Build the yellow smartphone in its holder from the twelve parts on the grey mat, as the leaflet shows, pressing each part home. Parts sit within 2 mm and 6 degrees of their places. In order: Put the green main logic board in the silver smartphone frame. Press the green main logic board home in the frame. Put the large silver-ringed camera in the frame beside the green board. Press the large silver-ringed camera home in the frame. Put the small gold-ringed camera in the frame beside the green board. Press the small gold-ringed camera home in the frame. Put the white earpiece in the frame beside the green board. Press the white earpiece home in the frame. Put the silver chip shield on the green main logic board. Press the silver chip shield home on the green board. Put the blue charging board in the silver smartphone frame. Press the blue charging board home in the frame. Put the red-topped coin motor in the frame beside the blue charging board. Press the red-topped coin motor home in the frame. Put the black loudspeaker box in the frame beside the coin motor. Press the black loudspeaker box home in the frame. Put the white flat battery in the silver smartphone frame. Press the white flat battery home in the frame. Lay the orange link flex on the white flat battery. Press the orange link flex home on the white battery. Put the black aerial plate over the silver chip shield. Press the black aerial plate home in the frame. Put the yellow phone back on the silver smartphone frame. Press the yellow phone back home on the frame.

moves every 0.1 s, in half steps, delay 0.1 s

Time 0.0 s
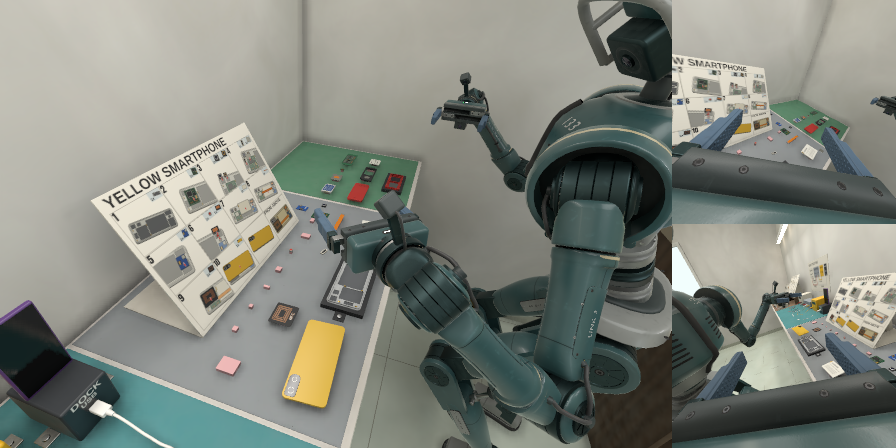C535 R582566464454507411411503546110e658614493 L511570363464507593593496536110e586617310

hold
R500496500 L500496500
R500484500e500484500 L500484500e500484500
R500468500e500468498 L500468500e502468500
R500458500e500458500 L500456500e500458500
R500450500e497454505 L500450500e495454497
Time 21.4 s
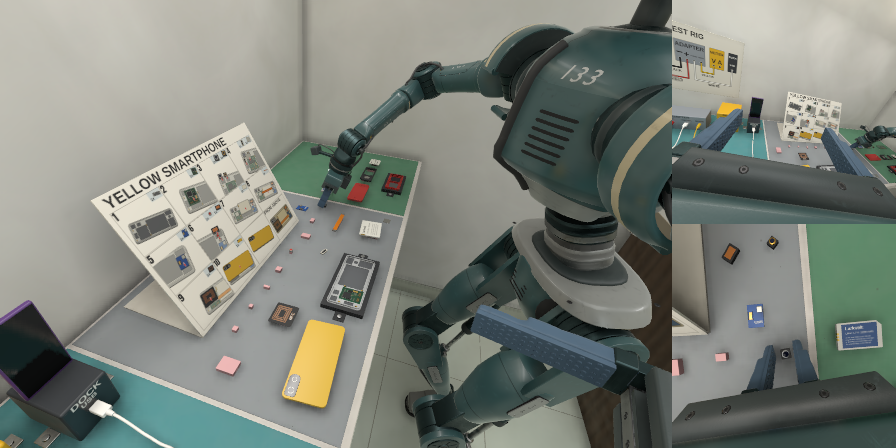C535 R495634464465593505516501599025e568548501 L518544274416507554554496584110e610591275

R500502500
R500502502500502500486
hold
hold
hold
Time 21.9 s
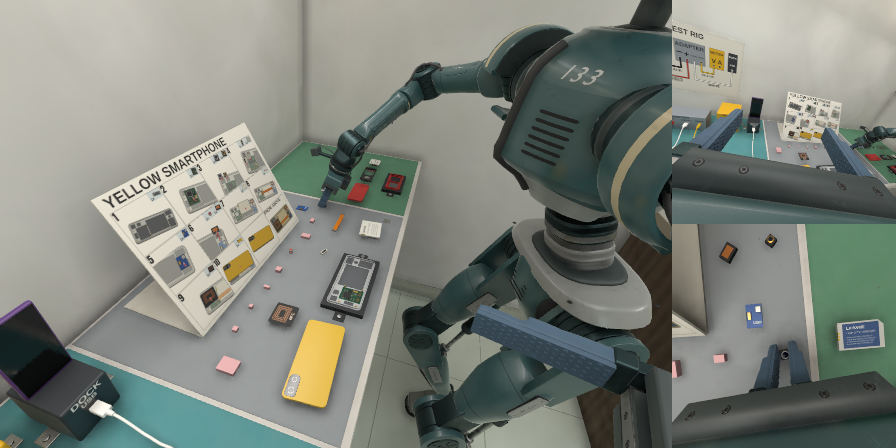C535 R495634464465593505517501598013e568548501 L518544274416507554554496584110e610591275

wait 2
R501480494
R501464484
R503460454
R507468424500502500500
R509480408
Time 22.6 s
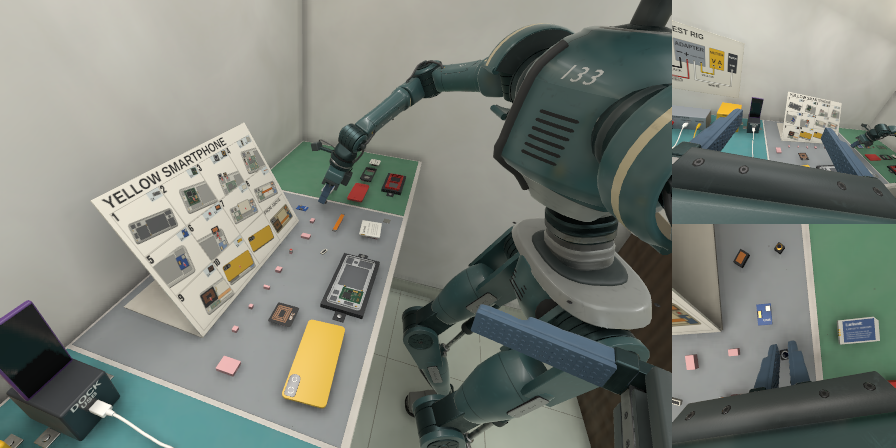C535 R496627457465593505518501598013e566547500 L518544274416507554554496584110e610591275

R508490404500504500500e452520468
R508496402500504500500e445522460
R508498402500504500500e446526454
R510498402500504500500e447528448
R510498400
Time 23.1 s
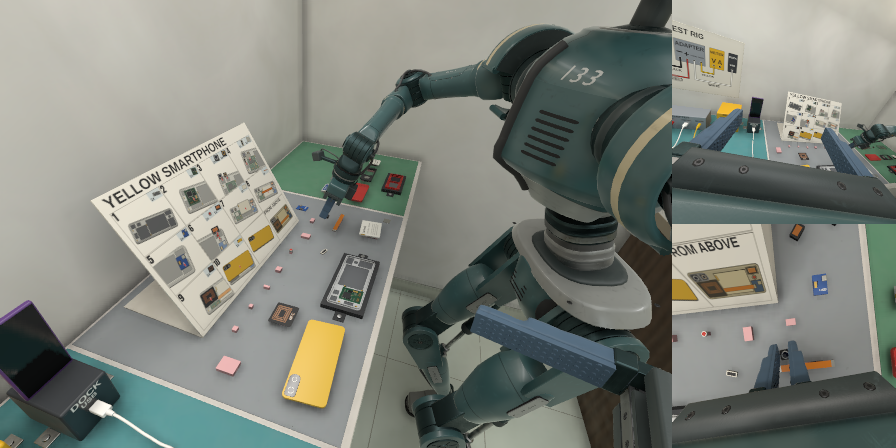C535 R498625430465593507521501598013e552554488 L518544274416507554554496584110e610591275

R509500404500502500500
R508500404500504500500
R508502400500504500500
R508502402500504500500e457524420
R508504402500504500500e462522415
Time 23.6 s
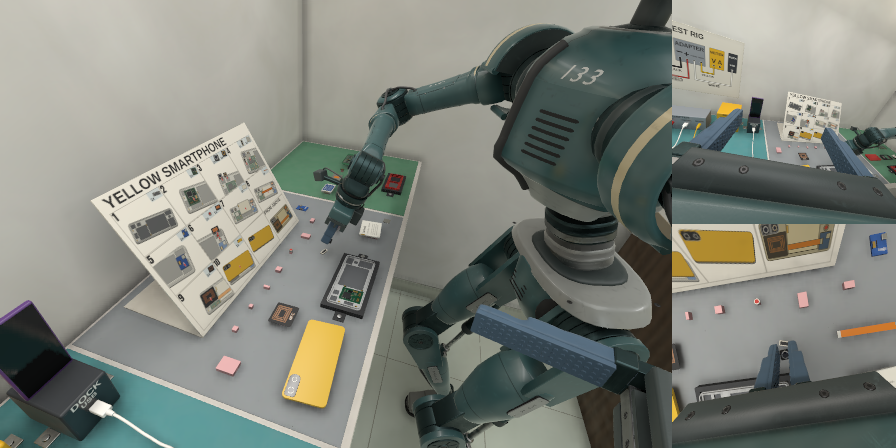C535 R501625403465593508525501597013e539562468 L518544274416507554554496584110e610591275

R508504402500504500500e469520412
R510506402498504500500e476520409
R509506406e481516412
R509506416500502500500
R508508432
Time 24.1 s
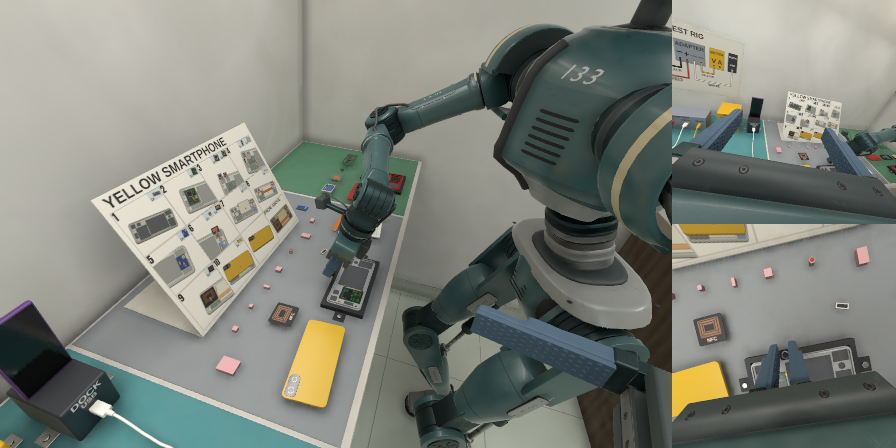C535 R504626376466594508528502596013e533567444 L518544274416507554554496584110e610591275

R505512456
R502514480
R500510492
hold
hold
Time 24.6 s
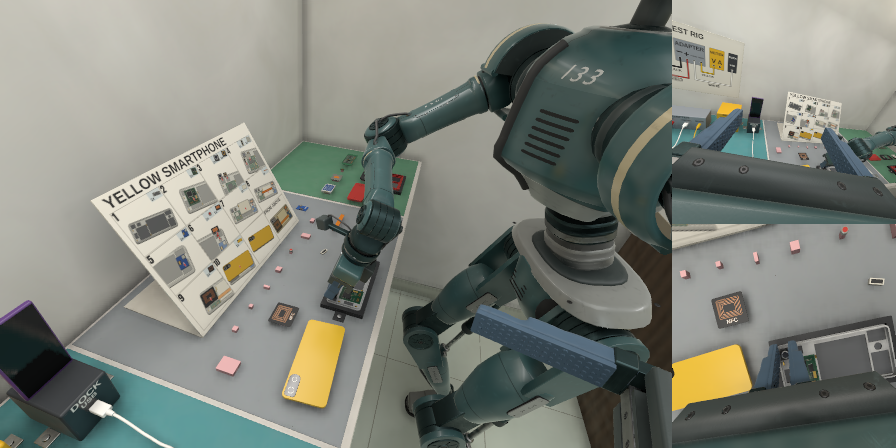C535 R504629368466594509528501596013e533569437 L518544274416507554554496584110e610591275

hold
R500502502500502502500
R500504502
R502506500
R502506500
hold
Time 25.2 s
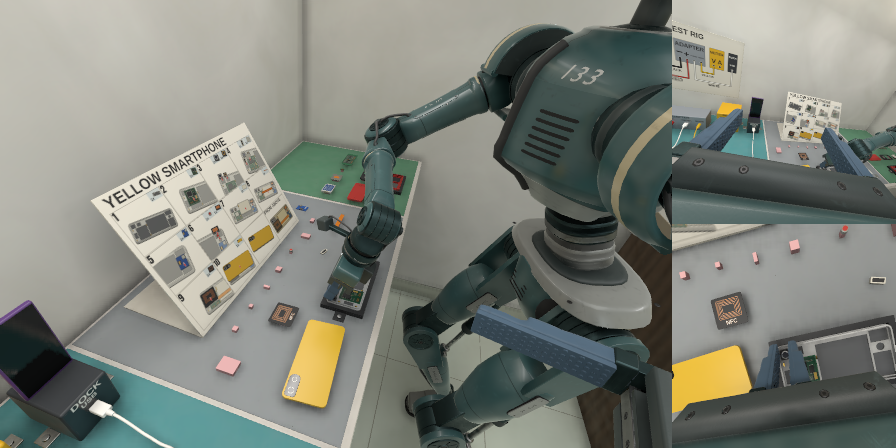C535 R505630368465593509529502596013e533569438 L518544274416507554554496584110e610591275

R500502500500500500505
hold
hold
hold
R500496500
R500492500
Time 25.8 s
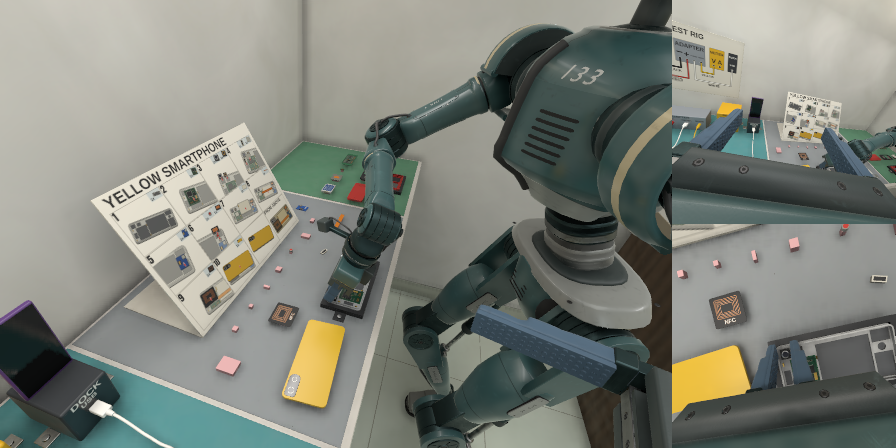C535 R505630368465593509529502596018e533569438 L518544274416507554554496584110e610591275

R498494502
R497500504498500498500
hold
R500502502500500500500
hold
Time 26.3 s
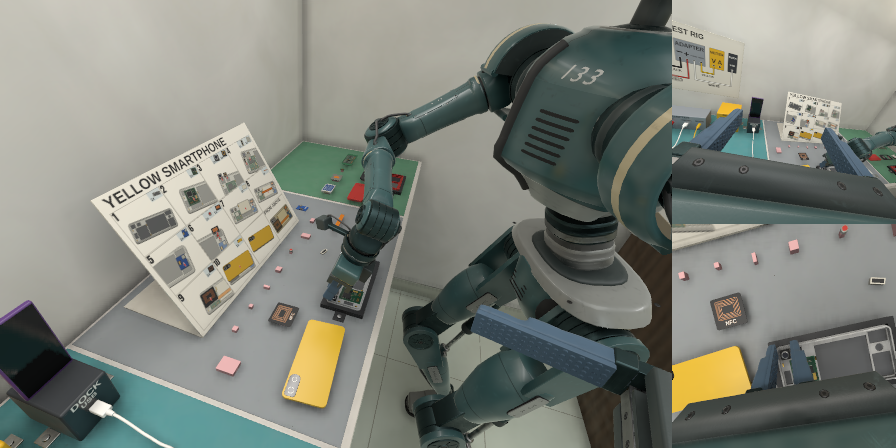C535 R504629368466594508529502596018e533569438 L518544274416507554554496584110e610591275

R500500500500500500482
hold
R500500500
hold
hold
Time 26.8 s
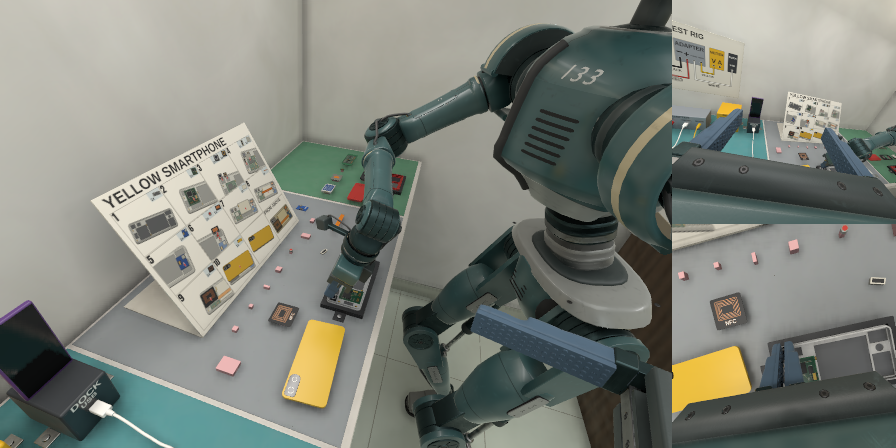C535 R504629369466594508529502596000e533569438 L518544274416507554554496584110e610591275

hold
R500504502
R502510502
R504516503
R504518503
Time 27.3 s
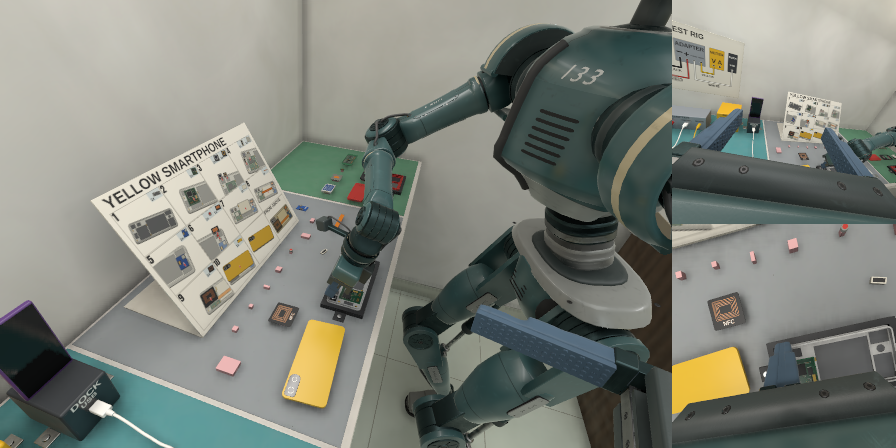C535 R504630369465593508529502596000e533570439 L519544274416507554554496584110e610591275

R503520505
hold
R504514503
R502506502
R502502500
R502500500
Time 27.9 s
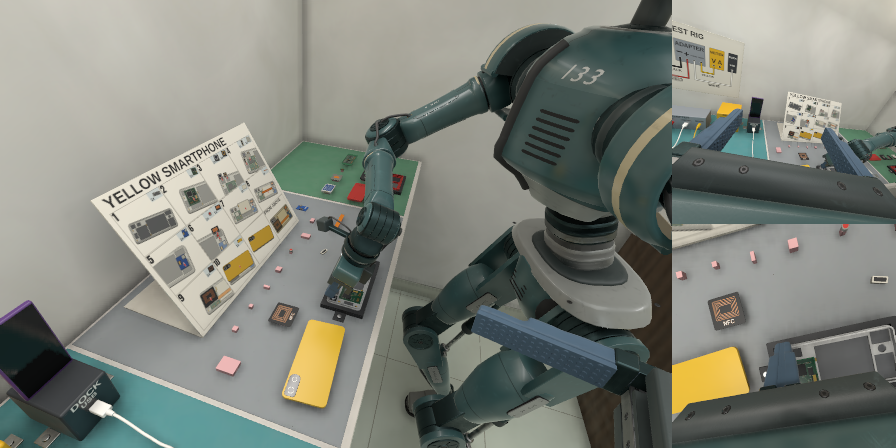C535 R504630369466594508529502596000e533570439 L518544274416507554554495584110e610591275

hold
hold
hold
R495486513
R492472531500498500500
R484468558500490500500
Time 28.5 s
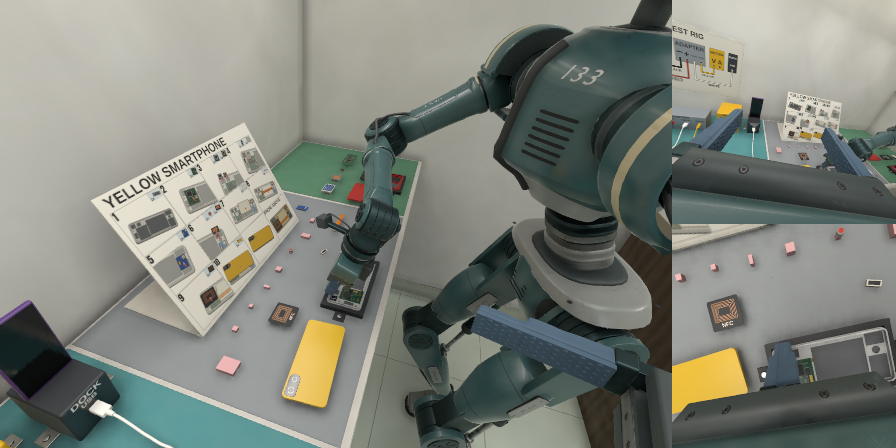C535 R504627372466594508529502596000e533568442 L518544274416507554554496584110e610591275

R479474583500482500538
R478480598500478500500
R480484600502476502500
R481486600502476502500
R483488601500476500500
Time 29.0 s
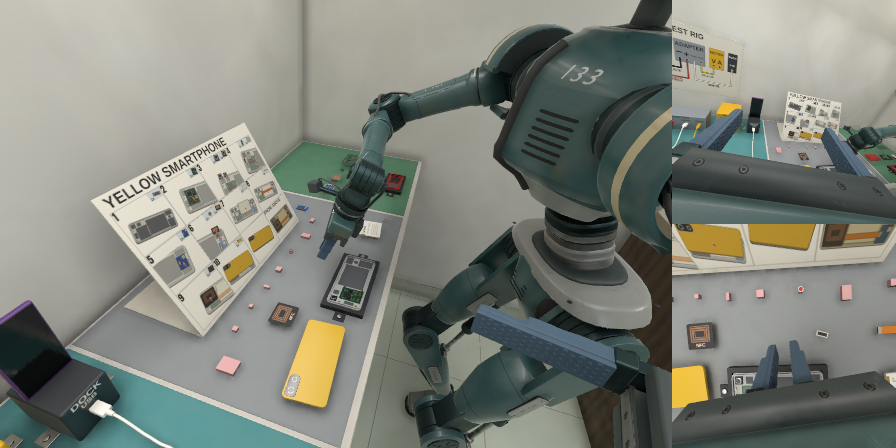C535 R498622398463593502508502600026e538560469 L518544274416507554554496584110e610591275

R483490603500476500500e545456591
R483492603500476500500
R481494600500476500500
R478496600500478500500
R473500601502478500500
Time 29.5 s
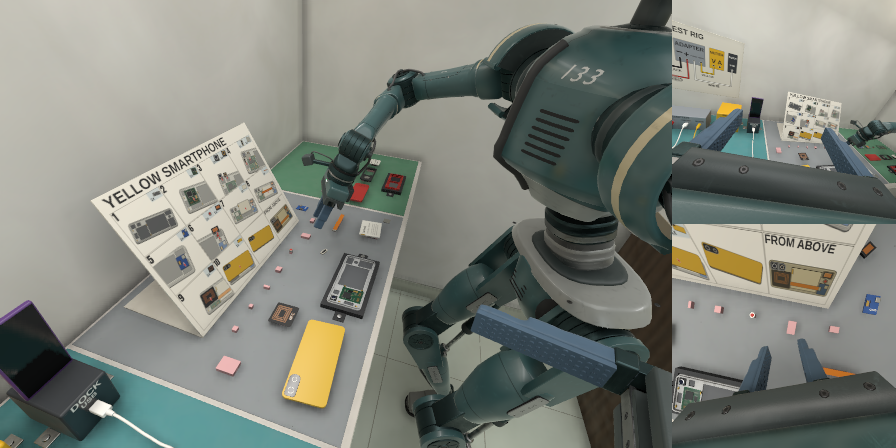C535 R493620426463593493485502599038e552549491 L518544274416507554554496584110e610591275

R470502598502476500500
R464506595500476500500
R458508594500476502500e521478519
R449510592500476502500
R442512586502478500500
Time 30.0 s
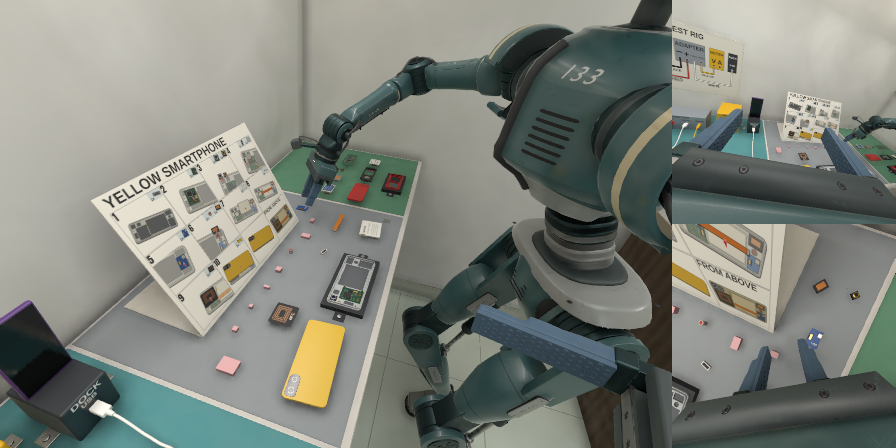C535 R482622452465593486464501593038e560544498 L518544274416507554554496584110e610591275

R437514577502478500500
R432514572500480502500
R429514565500482502500
R434514552502484500500
R448510536
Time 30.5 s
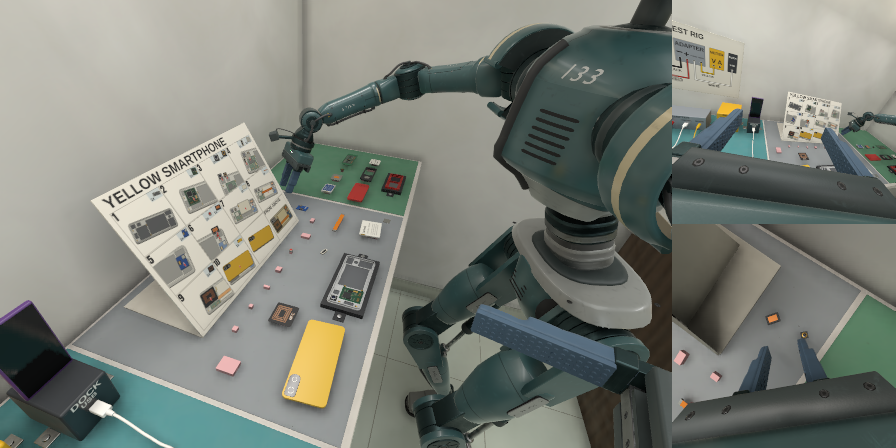C535 R463626471467592480448500585038e551548490 L518544274416507554554496584110e610591275

R467506522
R483504511
R495502503
hold
R500500500500498500500
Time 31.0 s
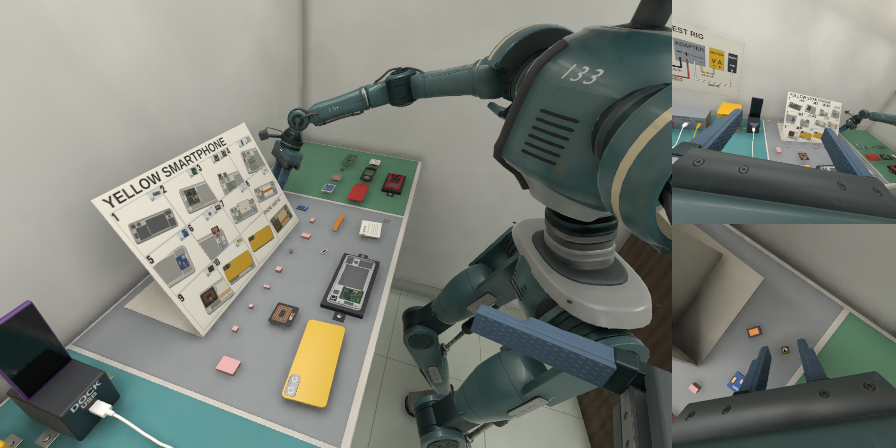C535 R458627474468593480447500585038e547550486 L518544274416507554554496584110e610591275

hold
hold
R500514498500504500485
R500528498500508500500
R498532498500508498500
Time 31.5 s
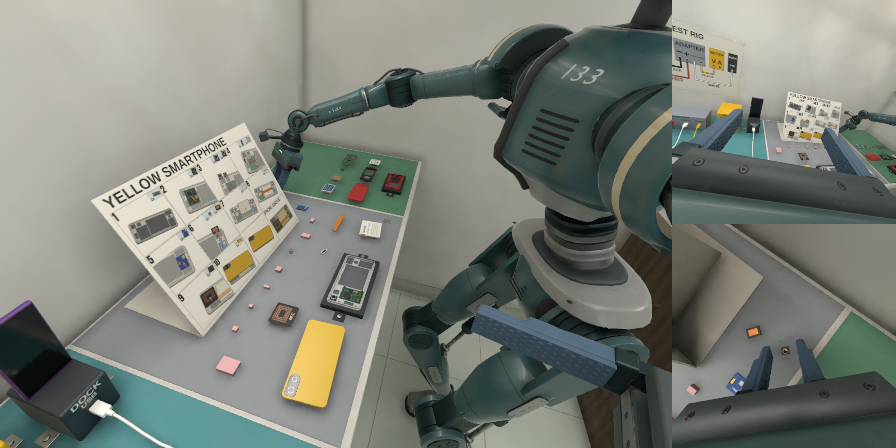C535 R458630474467592480449500586025e547551485 L518544274416507554554496584110e610591275

R500528498
R500520498500502500500
R500512500
R500506500
hold
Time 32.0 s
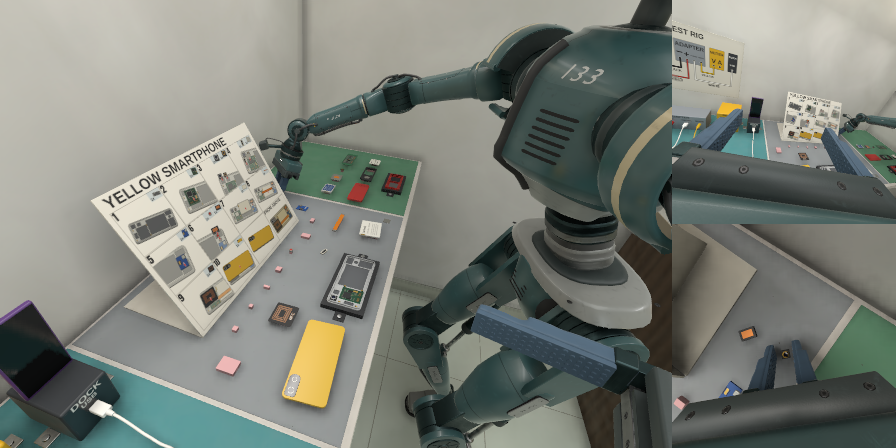C535 R458635473468593481451501587023e545554482 L518544274416507554554496584110e610591275

hold
R500500500500500500487
hold
hold
hold
R500500500500500500497
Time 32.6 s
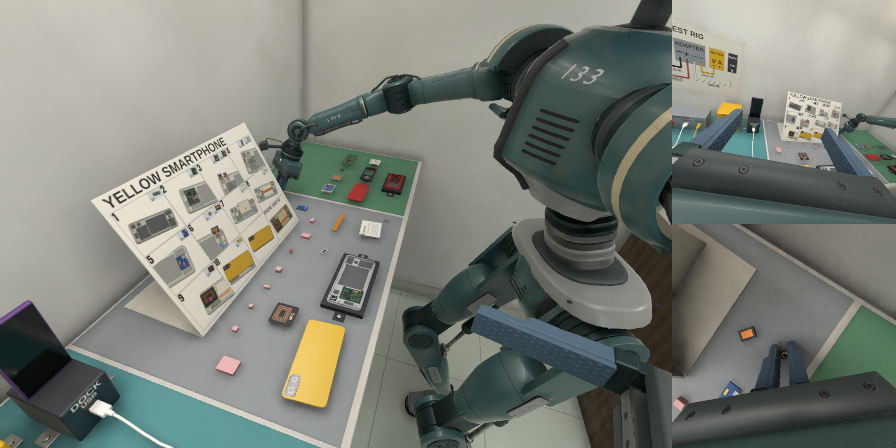C535 R458635473467593481451500587011e545554482 L518544274416507554554496584110e610591275

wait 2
R505482497
R514466493500502500500
R537460477500506500500
R559464459500510500500
R570476445500514500500
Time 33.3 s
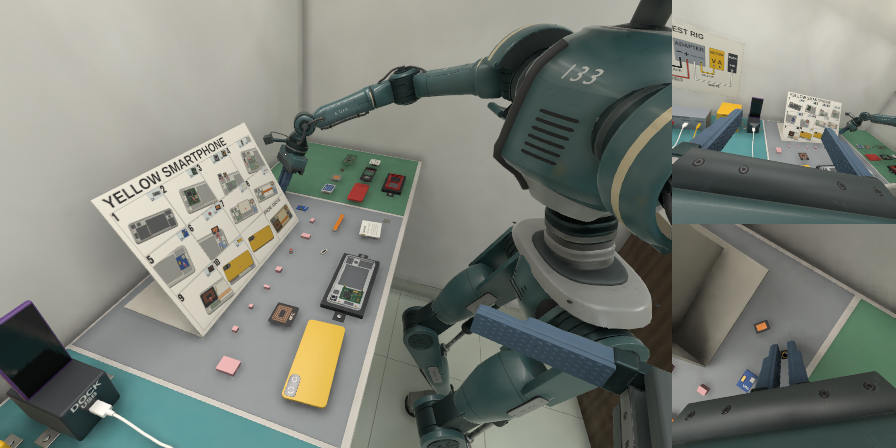C535 R466627468467593483455500589011e553547492 L518544274416507554554496584110e610591275

R570486437500518500500
R568492428500520500500
R561492423498520500500
R553494419498520500500
R547496418498520500500
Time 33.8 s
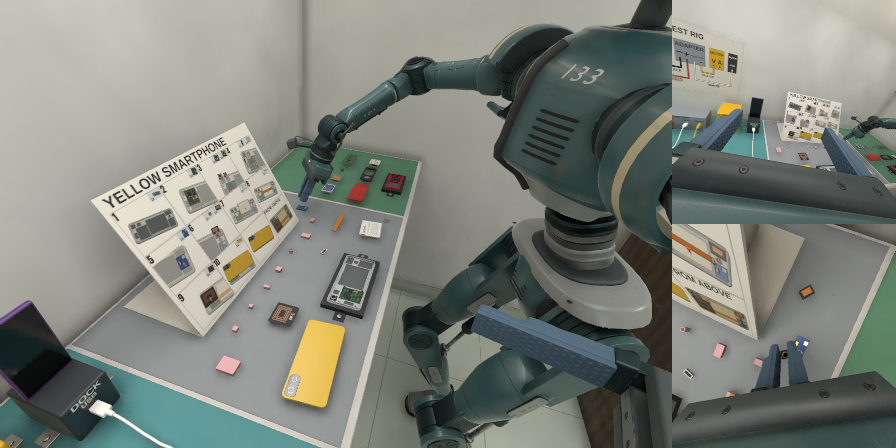C535 R484623449463592489472500596011e560545497 L518544274416507554554496584110e610591275

R542496413498520500500e477510483
R537498412500522498500
R531500408500522498500
R529500408498520500500
R527502408498520500500
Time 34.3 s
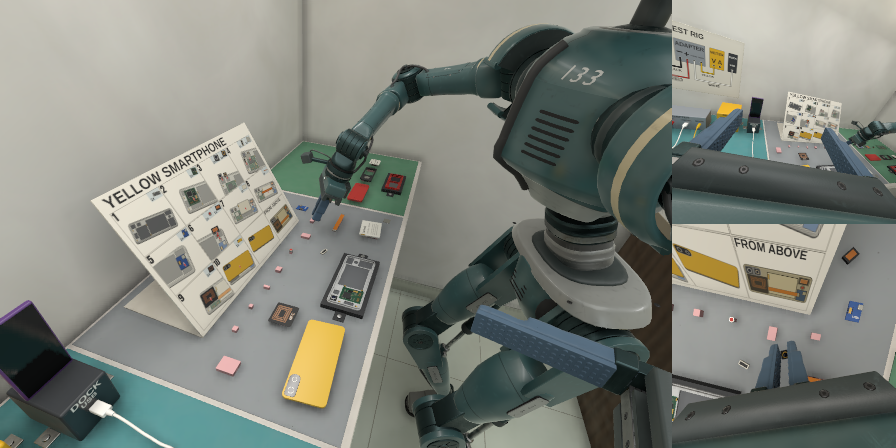C535 R494623424462592496491501600011e551550489 L518544274416507554554496584110e610591275

R524504405500520500500
R519504406500520500500e449530428
R519506408500522500500e453528423
R519508408500522500500
R520508404500522500500
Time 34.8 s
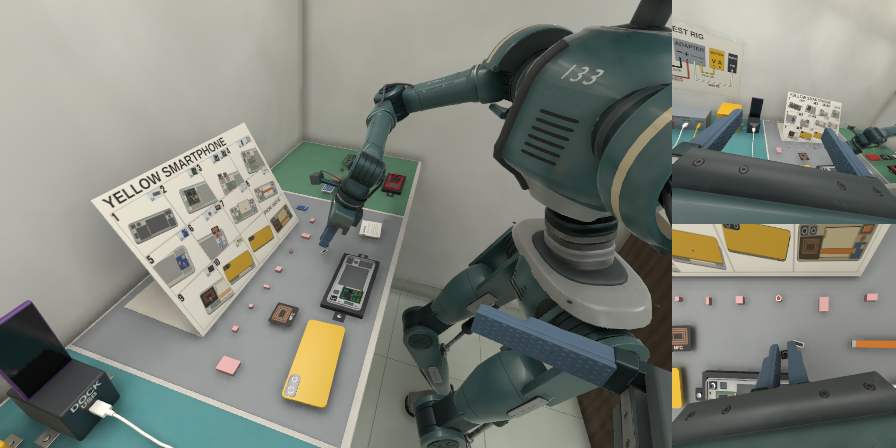C535 R500624398462593503511501599011e538560468 L518544274416507554554496584110e610591275

R519508406500520500500
R520510410500520500500
R520510422500516500500
R517510436498512500500
R510512461
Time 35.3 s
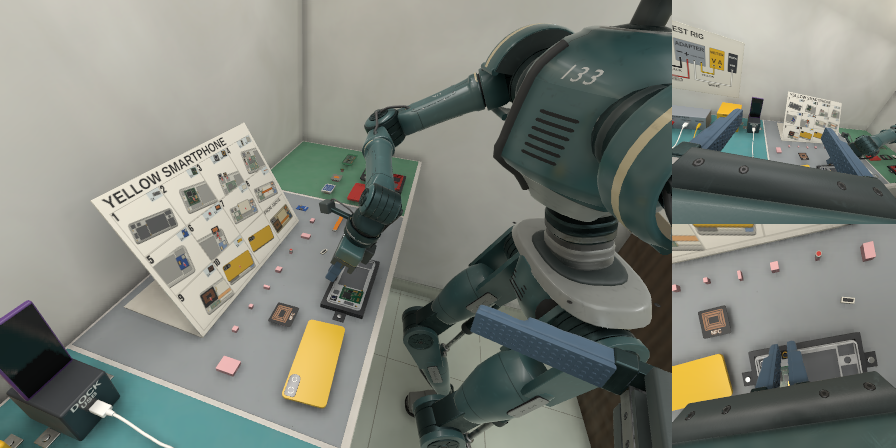C535 R506626375464593509528502596011e533568445 L518544274416507554554496584110e610591275

R504514480500502500500
R502510492
hold
hold
hold
R500502502
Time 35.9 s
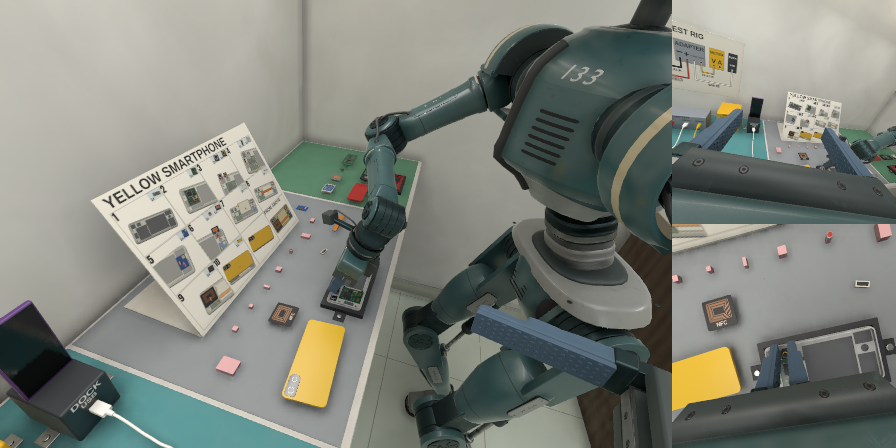C535 R506629372464593509529502596011e533569442 L518544274416507554554496584110e610591275

R500506502500498500500
R500508502
R500506500
R500504500
R500502500500500500505
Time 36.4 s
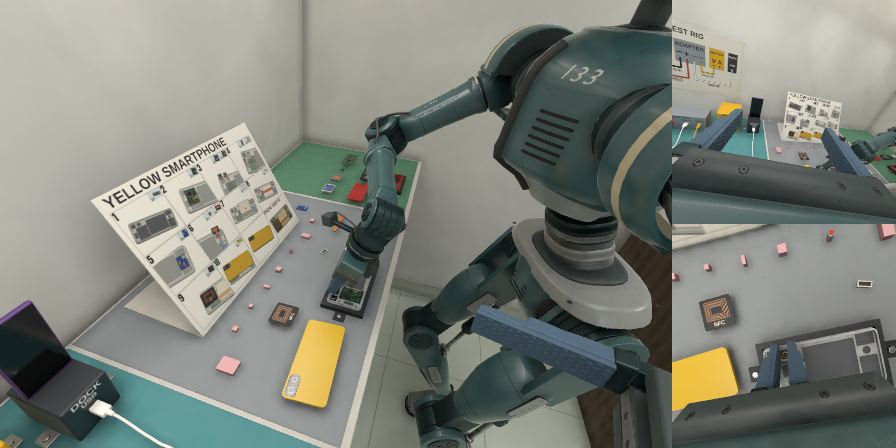C535 R506630373464593509528502596011e534570442 L518544274416507554554496584110e610591275

R500502500
hold
hold
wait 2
R500496500
R500492500
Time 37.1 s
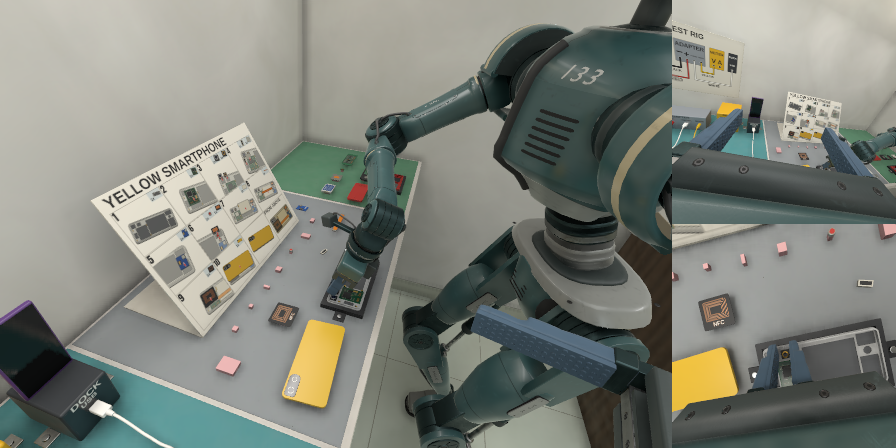C535 R506630373464593509528502596016e534570442 L518544274416507554554496584110e610591275

hold
R498500500
R498502500500500500484
R498500500
hold
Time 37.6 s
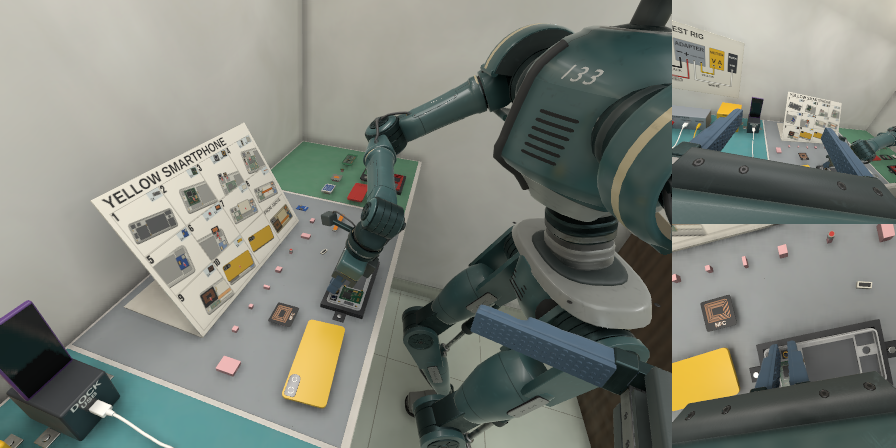C535 R506629373464593509528502596003e534569442 L518544274416507554554496584110e610591275

hold
R500502500
R502508502
R504514503
R501516504
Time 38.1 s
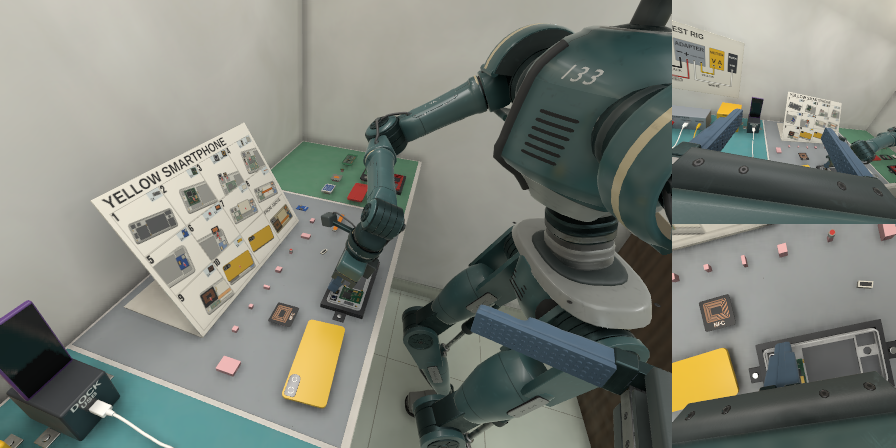C535 R506630373464593509528502596000e534570442 L519544274416507554554496584110e610591275

R503522505
R503522507500500498500
R503520507
R501512504
R502504502
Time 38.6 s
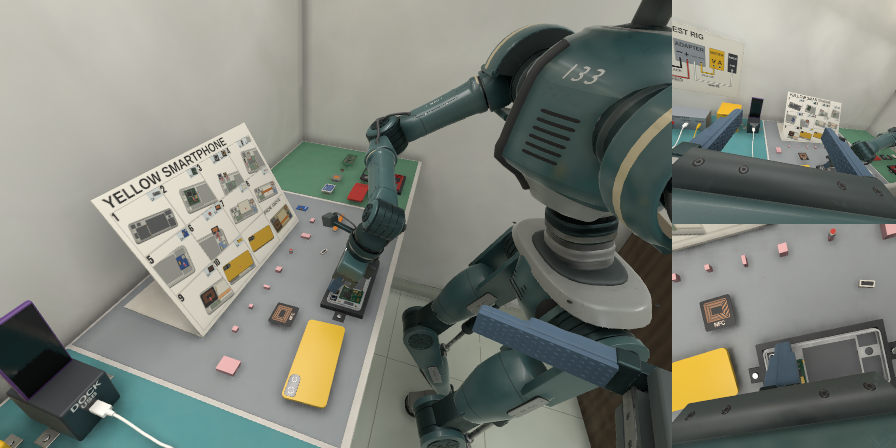C535 R506630373463593508528503596000e534570443 L519544274416507554554496584110e610591275

R502502502
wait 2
R500502502
R499500504
R498488512
R495476525500502500500e493482525
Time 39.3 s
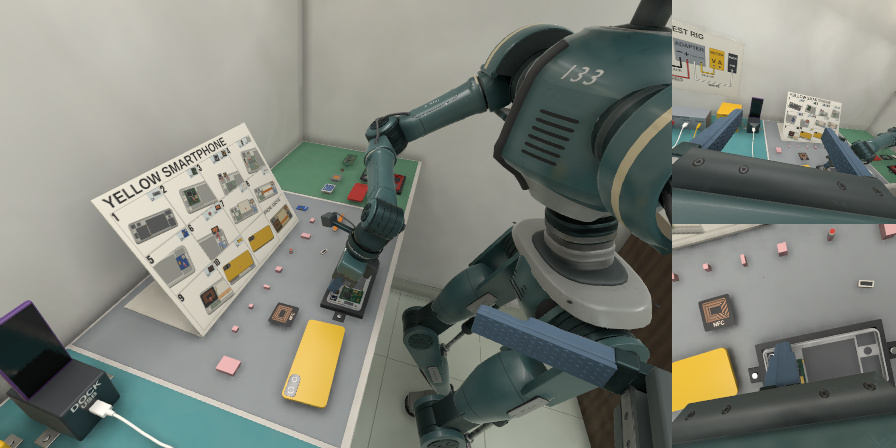C535 R506630373464593509528502596000e534569444 L518544274416507554554496584110e610591275

R489474553500512500500
R484480580498522498538
R481490594499526496500
R480498600498526498500
R481504592498526498500
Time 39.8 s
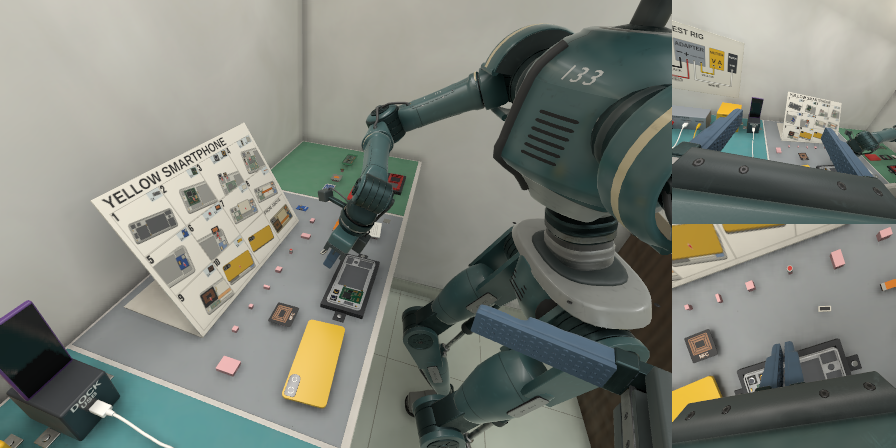C535 R502625392468594514543502590014e536565460 L518544274416507554554496584110e610591275

R484508580500522498500
R488506561500514498500
R492504541500506500500
R496502520500502500500
hold
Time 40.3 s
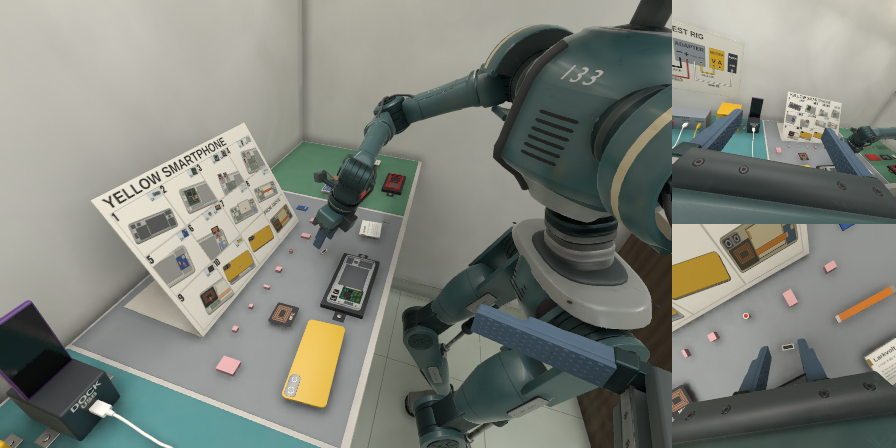C535 R498627410471594517556502583038e541564470 L518544274416507554554496584110e610591275

hold
R500514498500500500493
R498528498
R498532498502502500500
R500526500
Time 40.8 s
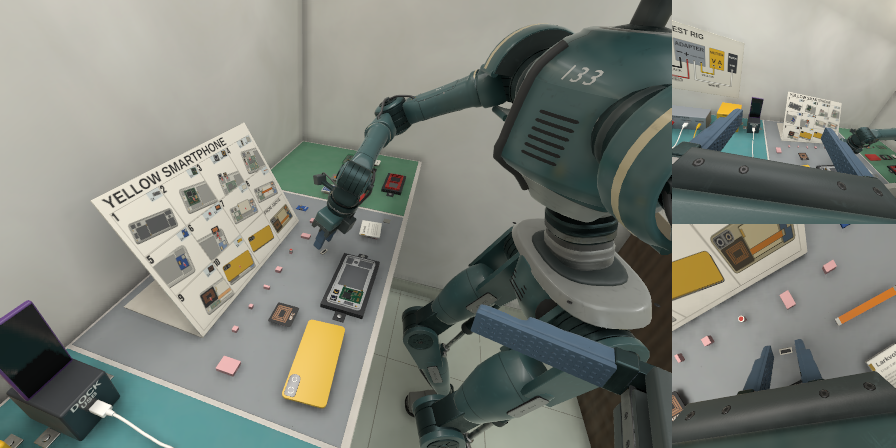C535 R498630410471594518556502583031e541566469 L518544274416507554554496584110e610591275

R502518500
R500510500
R500506500
hold
hold
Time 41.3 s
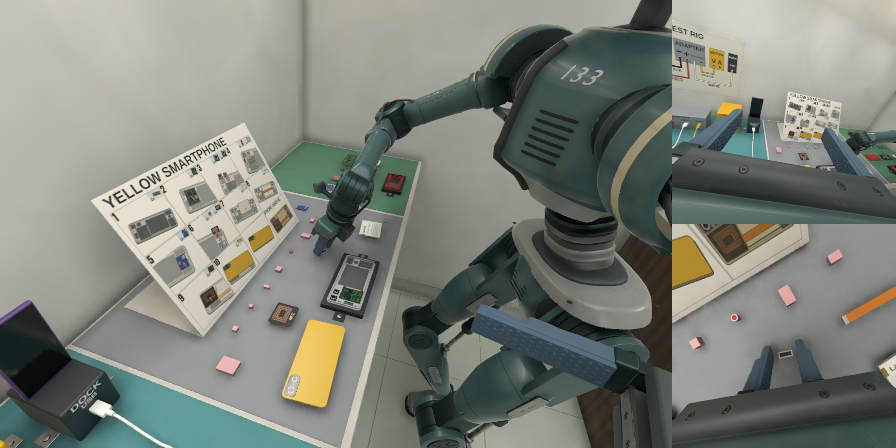C535 R498634409471594518556501583031e542567468 L518544274416507554554496584110e610591275

R500500500500500500486
hold
hold
hold
hold
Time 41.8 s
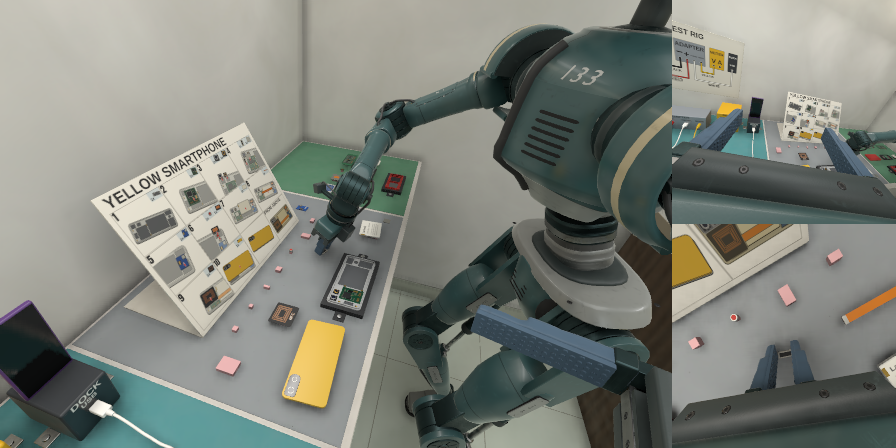C535 R498634410471594518557501582019e542567468 L518544274416507554554496584110e610591275

hold
R502480492
R505462485500498500500e488482500
R507466477500486502500
R508478471500472500500
R506486469500466500500
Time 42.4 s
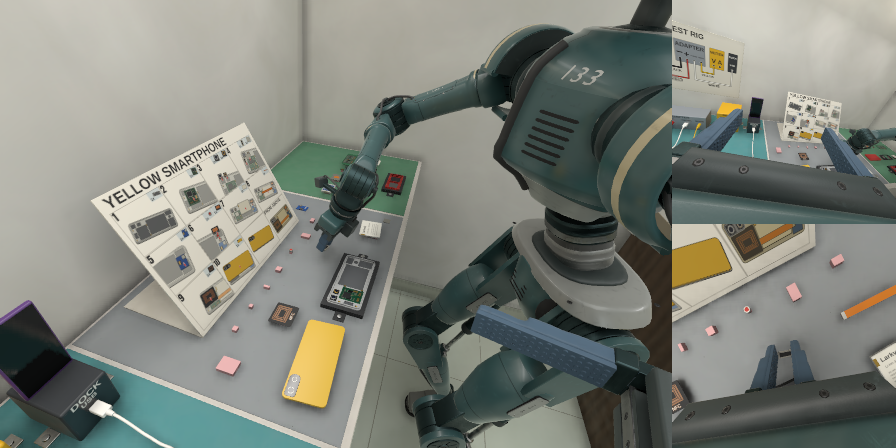C535 R500627405469594515547502588019e539564468 L518544274416507554554496584110e610591275

R506492471500466500500
R508496471500464500500
R508496471500464500500
R508496471500464500500
R508498471500464500500
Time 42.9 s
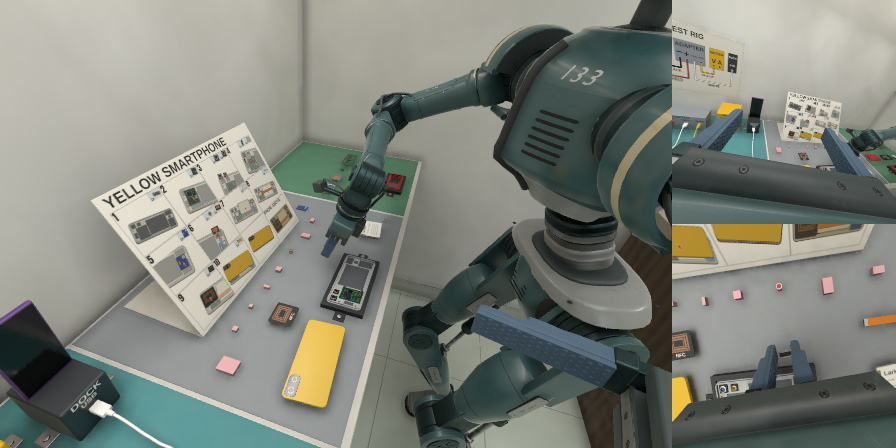C535 R502626397465594504515501599019e538562467 L518544274416507554554496584110e610591275

R508500473500464500500
R508500471500464500500
R508500471498466500500
R508498471498464500500e493486496
R510500473500464500500
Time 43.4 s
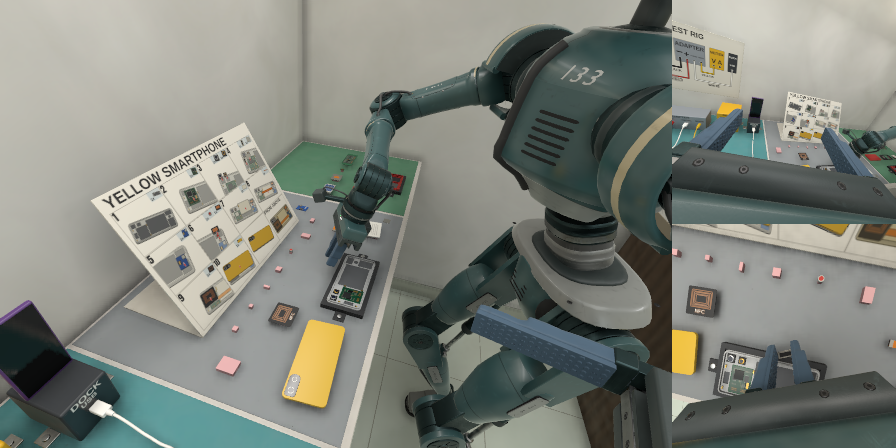C535 R504625389465593491480502598019e537560466 L518544274416507554554496584110e610591275

R510500473500464500500
R508500471500464500500
R508500471500464500500
R510500471500464500500
R510500471500464500500
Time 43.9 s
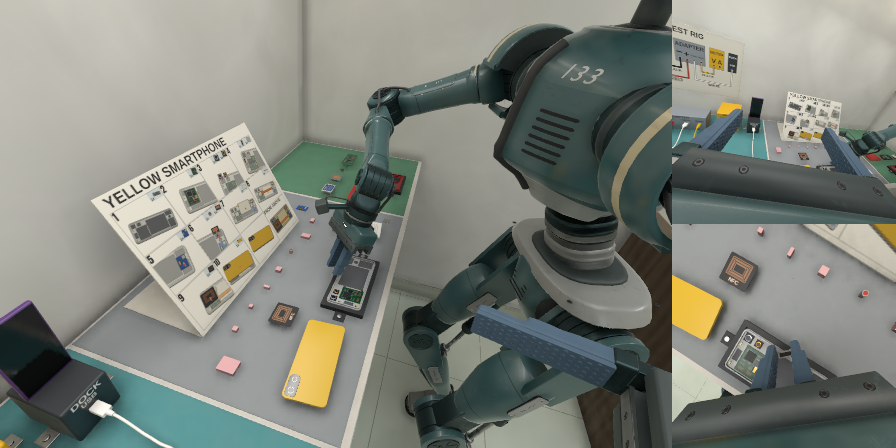C535 R507625381470593480448501585019e535558464 L518544274416507554554496584110e610591275

R510500473500466500500
R510500473500466500500e488486489
R510502473500464500500
R510500473500464500500
R511500474500466500500
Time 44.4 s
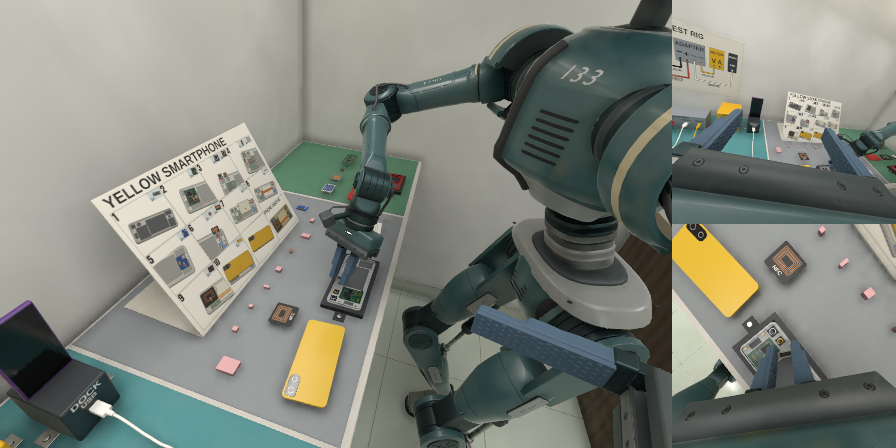C535 R510626373478593472422500563019e532555461 L518544274416507554554496584110e610591275

R510502471500464500500
R510502471500464500500
R511502474500466500500
R511504474500470500500
R509504475500476500500
